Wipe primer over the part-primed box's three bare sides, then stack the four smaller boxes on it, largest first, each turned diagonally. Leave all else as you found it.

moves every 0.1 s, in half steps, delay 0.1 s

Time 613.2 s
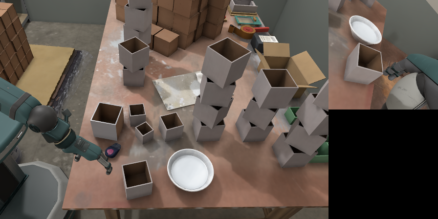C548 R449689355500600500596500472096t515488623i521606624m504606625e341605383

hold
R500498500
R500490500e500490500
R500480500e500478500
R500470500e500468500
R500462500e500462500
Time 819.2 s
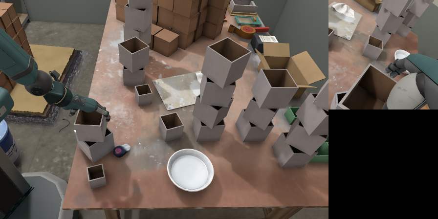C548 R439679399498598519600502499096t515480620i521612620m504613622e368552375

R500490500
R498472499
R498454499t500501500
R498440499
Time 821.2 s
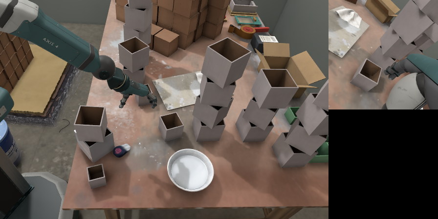C548 R484676413496600504598503520096t515487623i521607624m504608625e392568383

R587556526493488495500
R586556527493488495500
R586556527492486497500
R587556528492486497500
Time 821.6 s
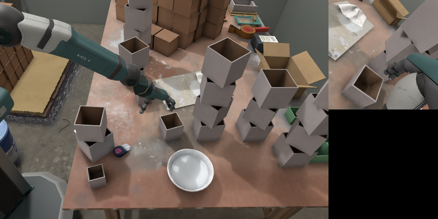C548 R503688418498600498596503529096t515487623i521607624m504608625e406587387

R582552525493488495500
R550532515
hold
hold
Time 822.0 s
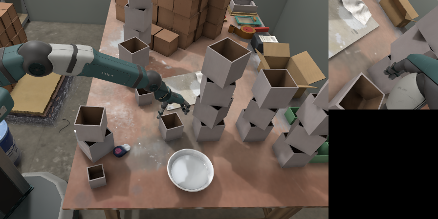C548 R519698423499600493593504536096t515487623i521607624m504608625e415611390

hold
R501536503
R499568504500498500500
R499572502
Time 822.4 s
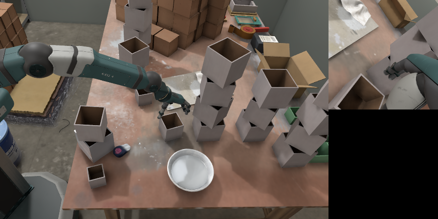C548 R519700423500600493593503536096t515487623i521607624m504608625e415613390

R500552500
R498528499
hold
hold
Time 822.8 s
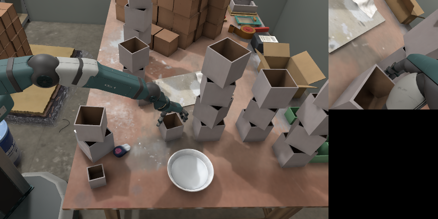C548 R519712424500600493593503537096t515487623i521607624m504608625e416622391

Rt500506502i500494502m500493500
Rt500512502i500487502m500487500
Ri500489501m500488500
Rt500511500i500492500m500490500
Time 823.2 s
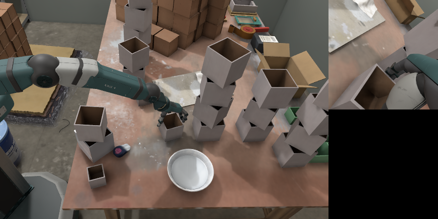C548 R519712424500600493593503537093t515492624i521600626m504601625e416621391

Rt500503501i500501501m500501500
Rt500515503i500493503m500498501
Rt501527502i499484502m500494500
R500500500500500500500t501528501i499481501m500492500
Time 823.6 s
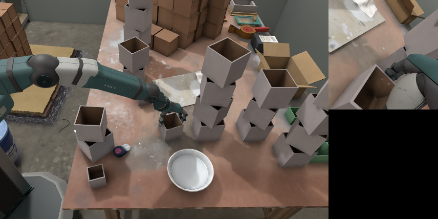C548 R519712424500600493593503537082t515499625i521597627m504596625e416621391

Rt501528500i499481501m500491500
hold
hold
R500500500492488497500m500491500
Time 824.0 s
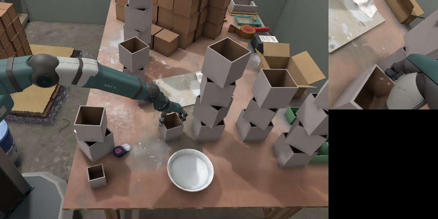C548 R519712424500600493593503537079t515501626i521595627m504595625e416621391

R499500502486478493500
R499500502482472490500
R499502502482472490500
R497502501484474489500
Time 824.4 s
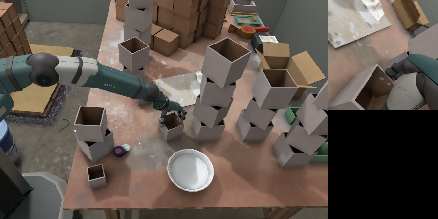C548 R519712424506599485587502549079t515501626i520595626m504595626e416620391

R497502498482474488500
R497502498483472486500
R498502499483474486500t500520500i500486501m500493500
R499502497490484490500t500507501i500495501m500498500
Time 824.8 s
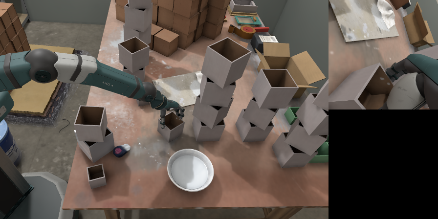C548 R519712424519595475576502565079t516501626i520595626m504595626e415618392

R499502497t500499500i500501500m500501500
Rt500497500i500503500m500503500
Ri500501500
hold
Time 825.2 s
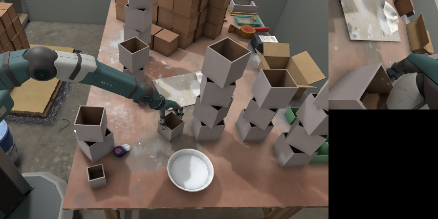C548 R519712424525593472571502570084t516498626i520598626m504597626e415616392

Rt500501500
hold
hold
hold
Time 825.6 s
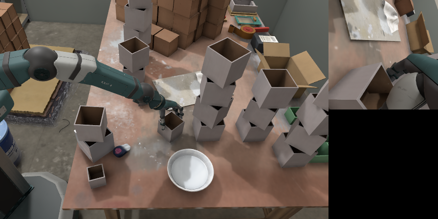C548 R519712424525593472571502570086t516498626i520599626m504598626e415616392

hold
R501498498502502501500t499496499i501501500m500495500
Ri501502500m500489500
Rm500489500
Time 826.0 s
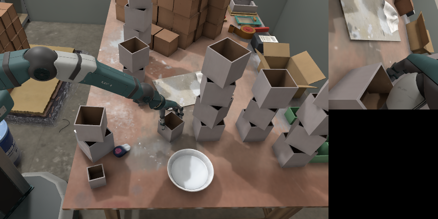C548 R519712424524593472572502570086t516497625i520599626m504597626e415616392

Rt500505501i500497501m500501500
Rt501520503i500488502m500501500
Rt501533501i500481502m500497499
Rt501531500i500482501m500491499
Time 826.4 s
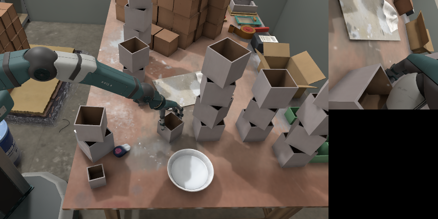C548 R519712423524593472572502570083t515497625i521597627m504594626e415616392

Ri500483501m500488499
hold
hold
R500480500
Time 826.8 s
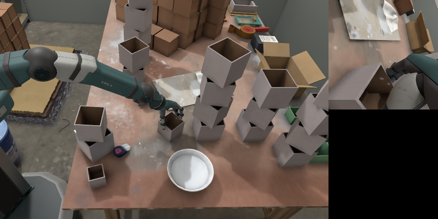C548 R519712423524593472572502570079t516501626i521595626m504594625e415617392

R500458500
R500436500
R500428500
R500452500
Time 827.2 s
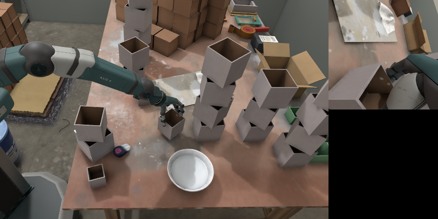C548 R519704423524593472572502570079t516501626i521595626m504594625e414611392

R498482499
hold
hold
hold
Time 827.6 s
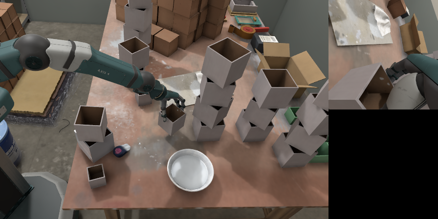C548 R519698423524593472572502570079t516501626i521595626m504594625e413606392

hold
R475468480500502500500
R447438461500504500500
R432420451500504500500
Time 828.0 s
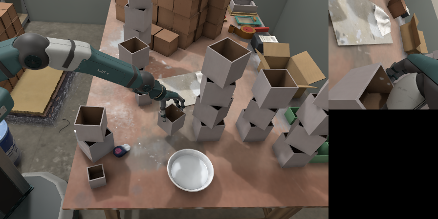C548 R517696422524593472572502569079t516501626i521595626m504594625e412602391

R432424451499504502500
R435426453499504502500
R435426450501506503500
R433424449501506503500
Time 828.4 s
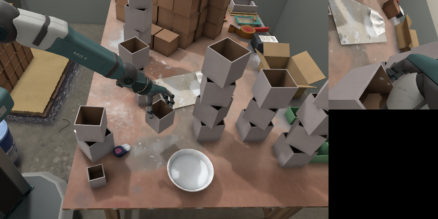C548 R503680412524593472574502567079t516501626i521595626m504594625e401579385

R433424449499506502500
R432428451499506502500
R430432450499506502500
R424440448499506502500
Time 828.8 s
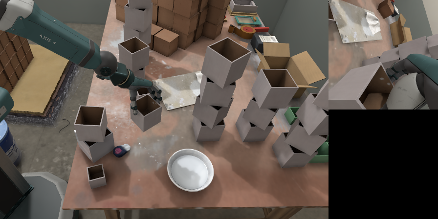C548 R488664402523593471577501564079t516501626i521595626m504594625e386563379

R417448448499506502500
R411460449499506502500
R407470448501508503500
R403482450501508503500t499527500i499484501m501488500
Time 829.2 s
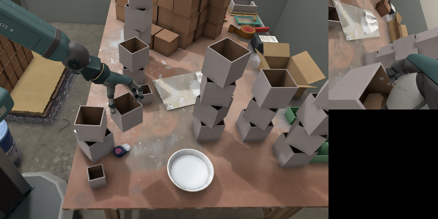C548 R471653391522593470579501561079t516501626i521595626m504594625e368552373

R400490451499506502500
R399496453499506502500
R400498455501508503500
R401500454501510503500
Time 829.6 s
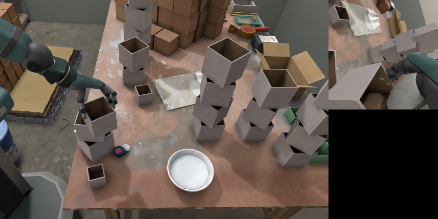C548 R450651381520593469582502557079t515501626i521594626m504594626e349546369

R407500456499508502500
R440500471499506502500
hold
hold
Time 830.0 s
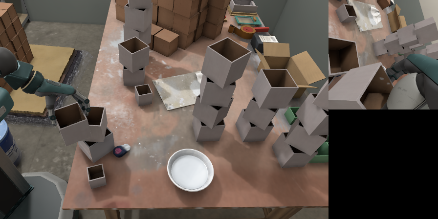C548 R431651374518593468585501552079t515501626i521594626m504594626e331545367

R502500497t501527500
hold
hold
hold
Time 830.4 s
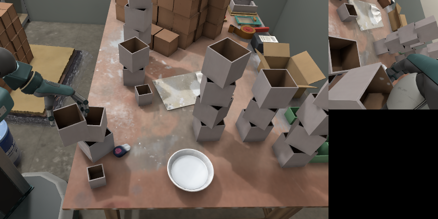C548 R431651373517593468586502552079t515501626i521594626m504594626e331545367

R499498497
hold
hold
hold
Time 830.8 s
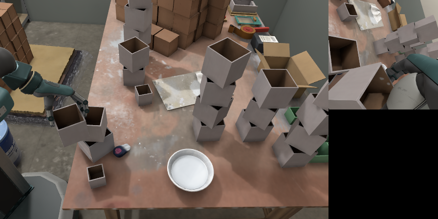C548 R431651373517593467586502552079t515501626i521594626m504594626e331545367

R510502531500492500500
R519502561500482500500
R521504575500480500500
R522504578500480500500t502527500
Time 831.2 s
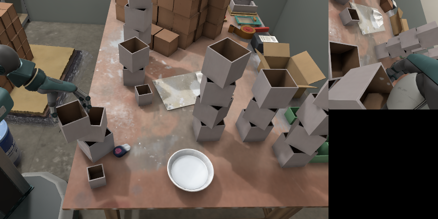C548 R433651379519593468582503557079t515501626i521594626m504594626e334545367

R520504577500480500500
R520508574500482500500
R514518558503488499500
R507528536503494499500
